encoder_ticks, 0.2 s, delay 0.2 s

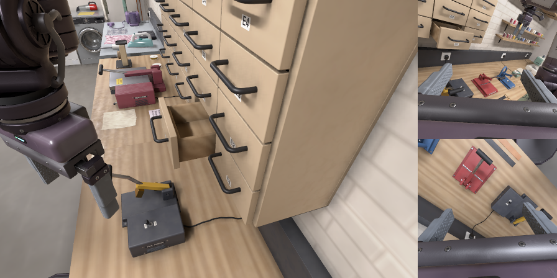R joints 170 9 114 77 -79 96 35, 192 -590 199, 0 0 -100, 0 100 0, 110. L joints 53 40 -12 127 -60 24 -71, 376 -1 182, 1 -100 -7, -95 -3 31, 110. Torso joints 860. Camera 94 -839 454, 70 35 -63, 46 -89 2
3981,2145,3350,2924,1144,3139,2445,110,2649,2499,1911,3493,1363,2322,1243,110,860

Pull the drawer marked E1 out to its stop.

3982,2150,3369,2919,1131,3114,2439,70,2651,2499,1910,3493,1363,2322,1245,110,860
